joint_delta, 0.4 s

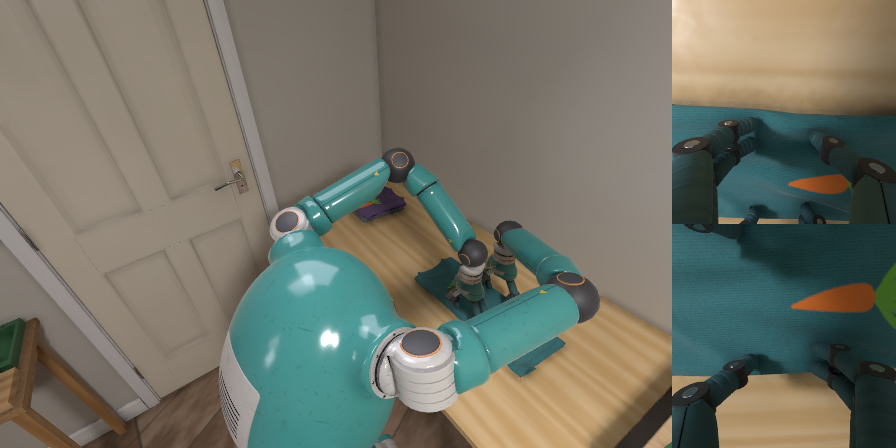R joints 108 38 -88 76 93 -75 -26, 567 -50 788, 1 0 -100, 6 100 0, 54, tips 0 -36 146, 12 35 147, -12 35 147. L joints 133 25 -117 96 -71 50 172, 442 -41 788, 3 0 -100, 7 100 0, 54, tips 0 36 146, 12 -35 147, -12 -35 146. Torso joints 404. Base. Camera -161 -467 1654, 37 72 -59, 84 -53 -12

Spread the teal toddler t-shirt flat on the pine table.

R490495499491498508494501t500500500i500500500m500500500 L535471440506529432501501t500500500i500500500m500500500 B500500500
